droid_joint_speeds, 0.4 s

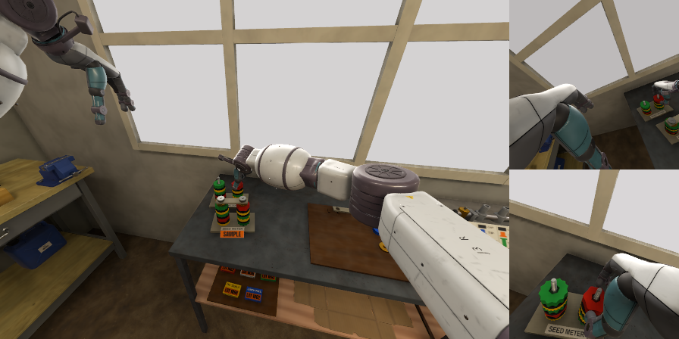R joints 99 7 -96 61 56 -53 81, 914 174 121, 2 29 -96, 99 -13 -2, 36, tips 22 20 144, 22 98 146, 9 54 85. L joints 93 63 -36 102 66 -104 34, 669 461 530, 0 0 -100, -99 -17 0, 119, tips 22 14 152, 30 -130 154, 6 -130 154. Torso joints 524. Base. Camera 172 9 661, 85 9 -52, 10 -99 0

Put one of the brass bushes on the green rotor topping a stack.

[0.01, 0.01, 0.01, 0.01, 0.01, -0.02, 0.00, 0.68, 0.000, 0.000, 0.000, 0.000, 0.000, 0.000, 0.000, 0.000, 0.009, 0.00, 0.00, 0.00, 0.00, 0.00, 0.00, 0.00, 0.00, 0.000, 0.000, 0.000, 0.000, 0.000, 0.000, 0.000, 0.000, 0.000, 0.000, 0.000, 0.000, 0.000]
